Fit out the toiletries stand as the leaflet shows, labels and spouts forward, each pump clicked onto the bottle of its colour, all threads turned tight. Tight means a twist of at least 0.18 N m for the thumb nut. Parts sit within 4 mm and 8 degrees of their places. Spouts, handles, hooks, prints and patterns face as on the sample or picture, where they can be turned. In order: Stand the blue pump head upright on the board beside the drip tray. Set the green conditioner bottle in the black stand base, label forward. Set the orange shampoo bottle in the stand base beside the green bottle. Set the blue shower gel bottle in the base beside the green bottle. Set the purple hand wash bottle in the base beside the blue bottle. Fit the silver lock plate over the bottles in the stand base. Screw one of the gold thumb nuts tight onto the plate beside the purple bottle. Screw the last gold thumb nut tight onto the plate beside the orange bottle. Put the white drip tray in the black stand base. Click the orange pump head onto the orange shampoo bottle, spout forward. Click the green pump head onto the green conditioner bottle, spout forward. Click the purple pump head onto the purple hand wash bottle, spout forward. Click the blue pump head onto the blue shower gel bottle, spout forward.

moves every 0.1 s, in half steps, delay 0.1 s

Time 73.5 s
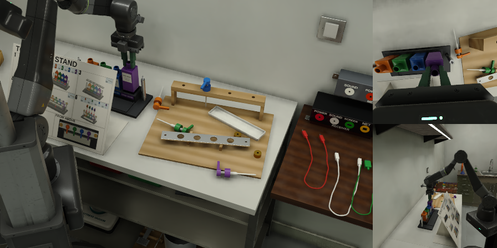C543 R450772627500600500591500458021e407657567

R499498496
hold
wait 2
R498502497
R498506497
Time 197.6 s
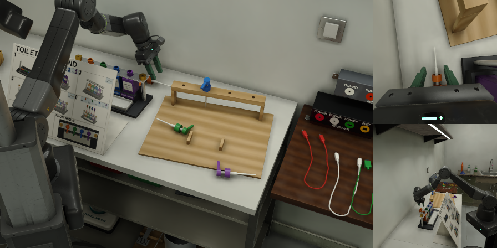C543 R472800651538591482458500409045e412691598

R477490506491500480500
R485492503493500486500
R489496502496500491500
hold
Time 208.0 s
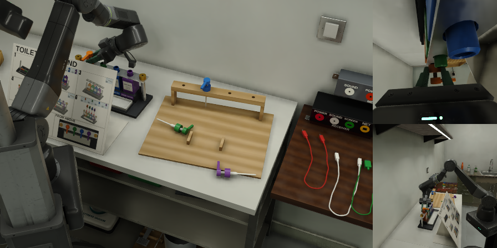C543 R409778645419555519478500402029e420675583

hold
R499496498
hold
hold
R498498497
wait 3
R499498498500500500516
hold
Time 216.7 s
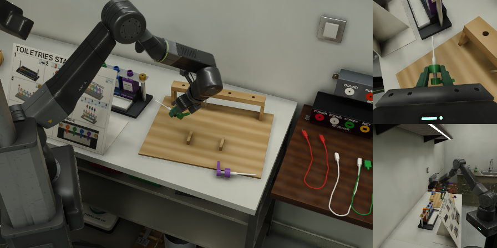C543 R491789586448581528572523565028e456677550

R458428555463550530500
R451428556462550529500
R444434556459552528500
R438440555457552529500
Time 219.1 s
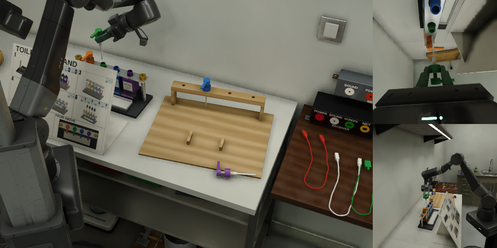C543 R422750639419556518478500403028e420663569

hold
hold
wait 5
R499496496
hold
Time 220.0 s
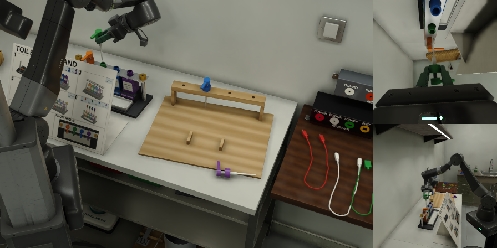C543 R422751639419556518478500403028e420663569

hold
hold
R499506496
R499514496
R499520496
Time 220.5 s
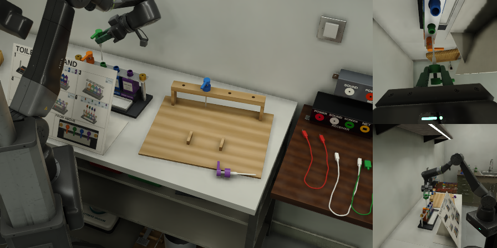C543 R422752639419556518478500403028e421664569

R499524498
R499532498
R499540498501500497500
R498550497
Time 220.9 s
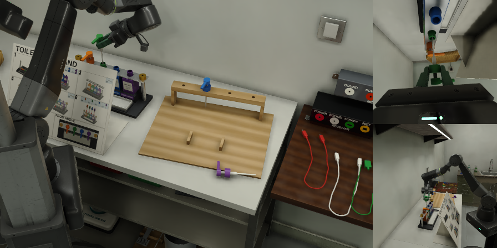C543 R422758639419556518478500403028e423667572

R498556497
R499556498500500500500
R501550497
R499536496
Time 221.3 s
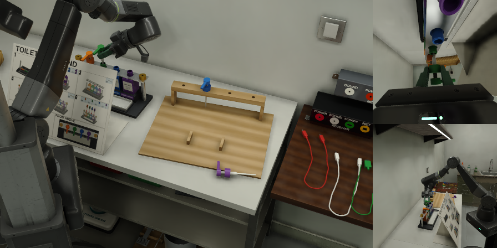C543 R422770639419556518478500402029e426672577

R498522497
R499516498
R499514498
R499510498
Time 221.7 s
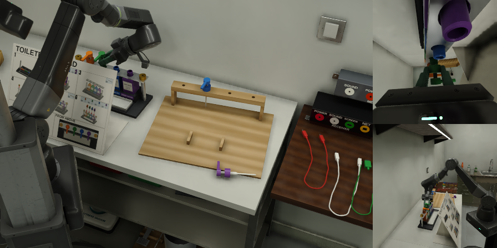C543 R422776639419556518478500402029e427675579

R498504497
hold
hold
hold
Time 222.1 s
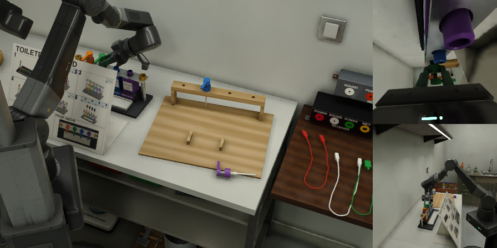C543 R422777639420556518478500403030e427675579

R499500498500500500493
R499504498
R499506498501500502500
R499506498501500502504
R499506498
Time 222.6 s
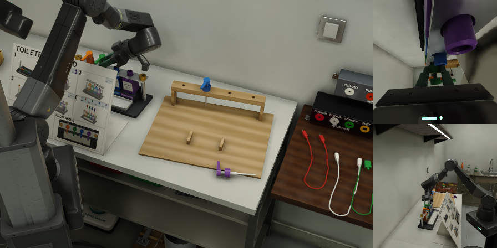C543 R422778639419556518478500402029e427676580

R499506498
R499508498
R499510498
R498514497
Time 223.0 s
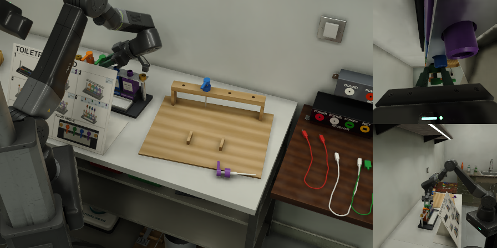C543 R422778639419555519478500402029e428677580

R498518497
R497520499
R497524499
R496528498
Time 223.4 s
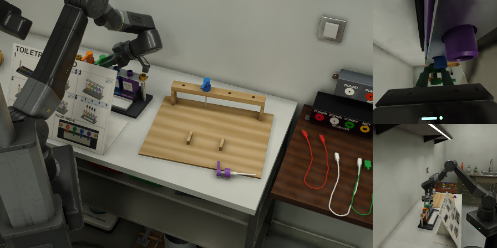C543 R422779639418554519478501402029e429678580

R498500501499500498500
R497500499498500497500
hold
hold
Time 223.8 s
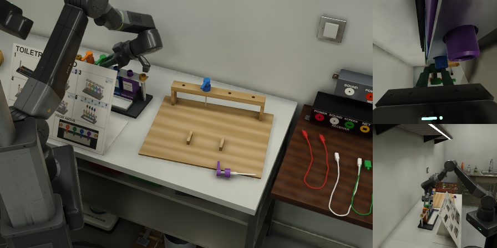C543 R422779639419555519478500402029e428677580

hold
hold
R498496497499502498500
R498494497
R498492497
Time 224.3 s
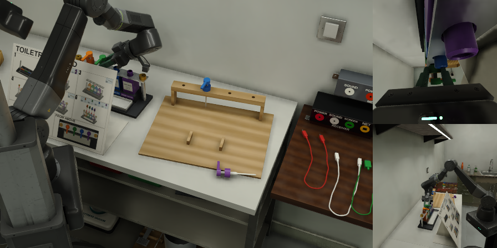C543 R422778639419556519477500403029e428676579

hold
hold
hold
hold
R498498497
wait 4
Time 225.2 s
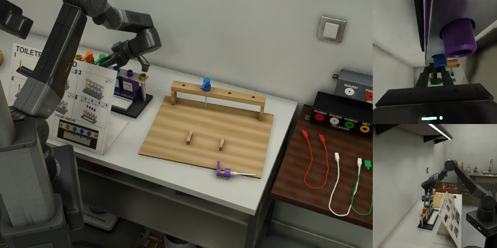C543 R422778639419556519477500403029e427676579

hold
hold
hold
hold
R499498498500500500516
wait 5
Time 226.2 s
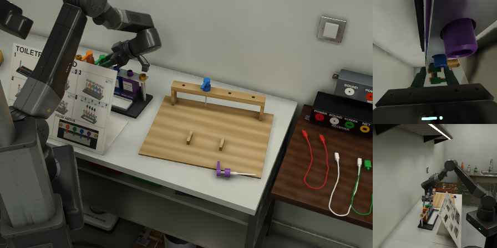C543 R422778639419556519477500403045e427676579

R504494495
R513486494
R520470494
R522450493
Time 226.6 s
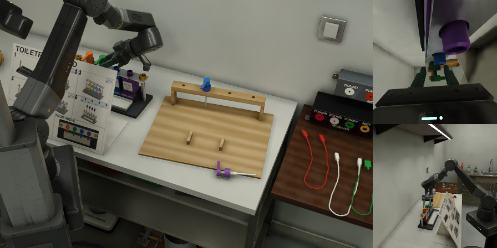C543 R425775639419556519477500403045e428675578

R526436485499498496500
R531428471499500491500
R547450451505508482500
R571494427514522471500
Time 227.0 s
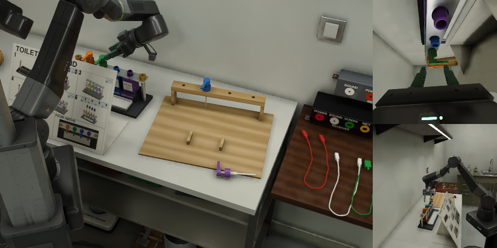C543 R433763633424561521475503403045e426666569

R590526412518530463500
R597534407518530459500
R597536407516526455500
R598536406512522453500
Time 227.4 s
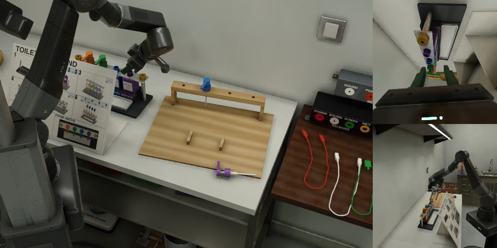C543 R453769614451575544459525412045e428656552

R600536405507520449500
R599534403503518447500
R599534401498516448500
R599534401494514448500
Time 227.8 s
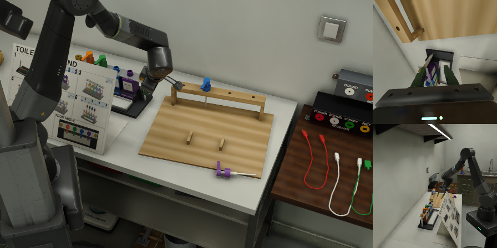C543 R475777593488585551461543419045e429652540

R601534400488510447500
R600532398486508447500
R600532398482506449500
R600530398478506450500
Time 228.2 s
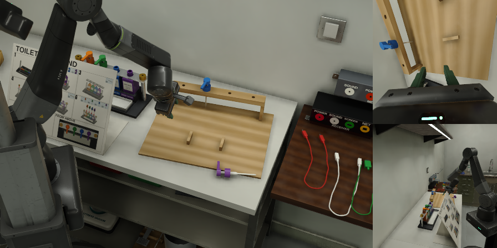C543 R497784570524587543473548417045e434653535

R599530396474504452500
R597530395470502453500
R596530396467502455500
R594528397465502456500
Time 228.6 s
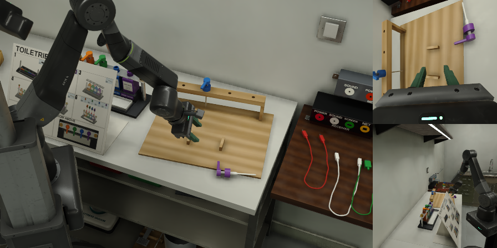C543 R518790548554581525487537408045e444659532

R585524405466502460500
R573522419469502468500
R555518436473502475500
R537512455480502482500
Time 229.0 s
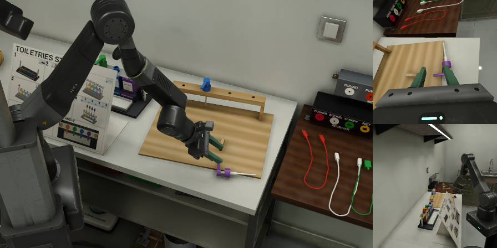C543 R534795530572569507492517402045e456667529

R524506474488502489500
R513504487494502495500
R504502495498500497500
R499500498499500498500
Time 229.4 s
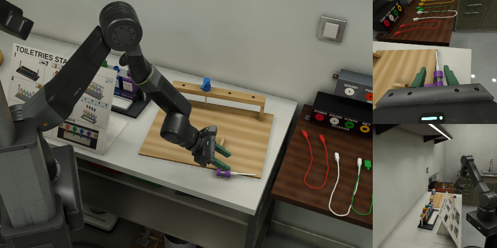C543 R538796526576565502492512401045e459670529

hold
hold
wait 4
R498500504
hold
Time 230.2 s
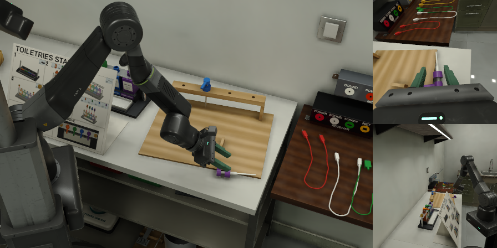C543 R538796526576565502492512401045e459670529

hold
hold
R497510499
R496522501
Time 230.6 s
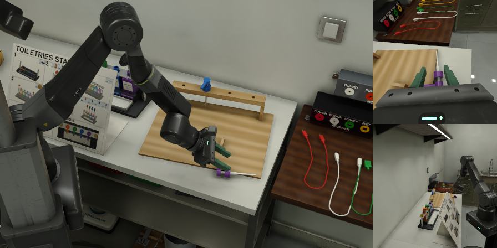C543 R538797526576565502492512401045e459671529

R496536501
R496544501
R496542501
R497530499501500497497
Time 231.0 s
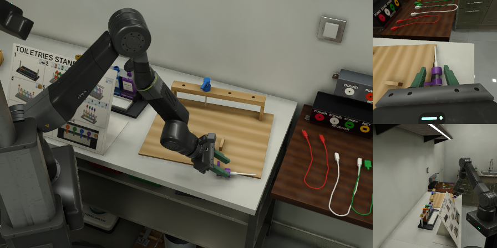C543 R538806526575566502492512401045e465678532

R498516501
R498506501
R498500501500502500496
R497500499500502500497
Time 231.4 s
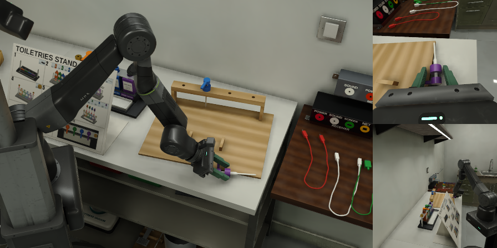C543 R538808526576565502492512401041e467680533

hold
R497498499500500500497
hold
R498498501500500500497
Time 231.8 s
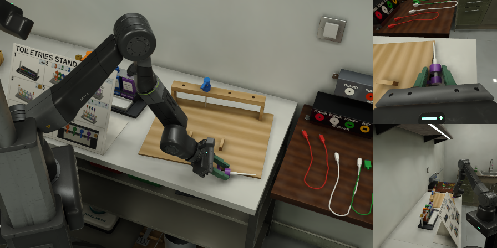C543 R537808526576565502491512401036e467680533

hold
R498498501500498500497
hold
R498500501500500500497
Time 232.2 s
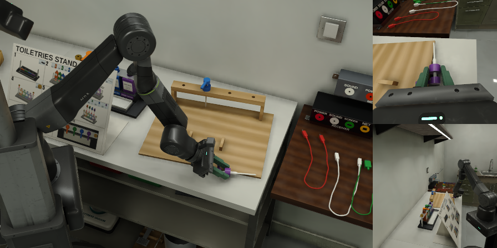C543 R538808526576565502492512401030e467680532

hold
hold
R497488499
R497474499500500500497
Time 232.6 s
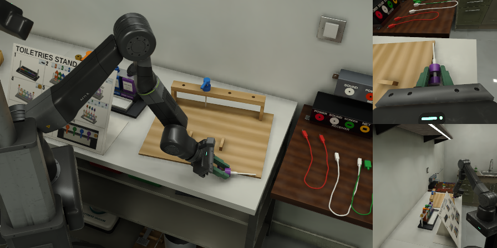C543 R538807526576565502492512401028e466680532

R497448502500500500496
R493426507500500500508
R483404521501494494500
R473392535502488492508
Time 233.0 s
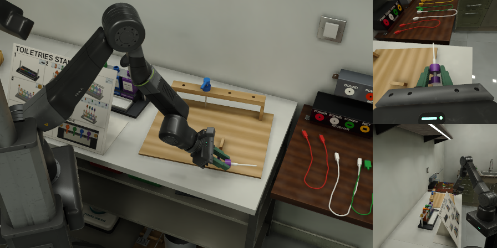C543 R536793528577564503494513401027e456668530

R462400550498478497500
R451420560492468503500
R451446560485458510500
R454466556480450516500
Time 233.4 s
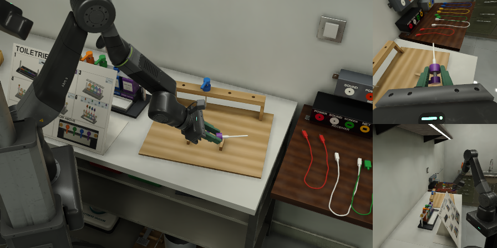C543 R527775540574566517516507402027e439654529

R444474567475444520500
R430474579472440519500
R422472587468438517500
R417472591467434515500
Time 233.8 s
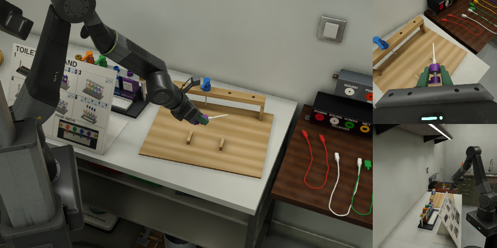C543 R513769556553580529557493418027e427648530

R415472592465432512500
R417472591464432510500
R417472588460432508500
R419472587458432507500
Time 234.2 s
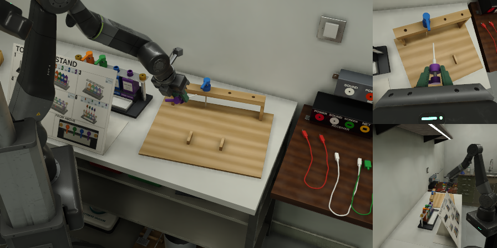C543 R495764575531592526590480461027e416645534

R421470586456434503500
R423470582457434501500
R423470582454436497500
R424470581452438494500
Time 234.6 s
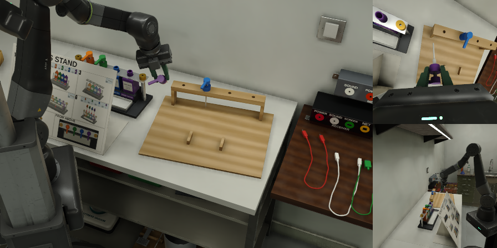C543 R478757593523597506596477516027e408645542

R427468581451442492500
R429468580450446491500
R430466579449450486500
R432466578449452482500
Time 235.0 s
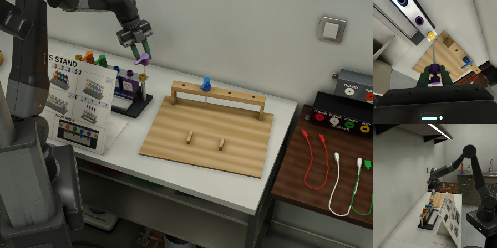C543 R463750611533592480578485561027e401649556

R441468569452460479500
R452474557456468482500
R463494542467480487500
R474512530480488492500
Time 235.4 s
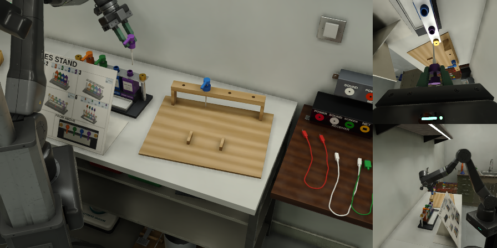C543 R452745625551577463559499580027e394657570

R486522515
R494524502
R498518497
R499508498
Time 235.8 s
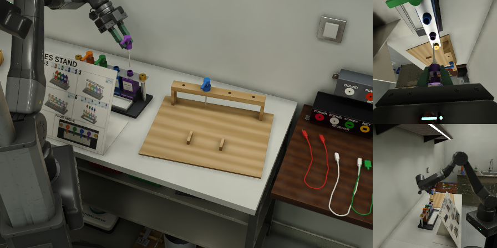C543 R450750627553575461557501582027e394660575

hold
hold
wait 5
R498498494
hold
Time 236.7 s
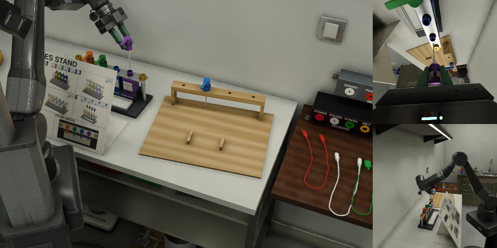C543 R450750627553575461558501582027e394660575

hold
hold
R498502497501502502500
R498508494504504502500
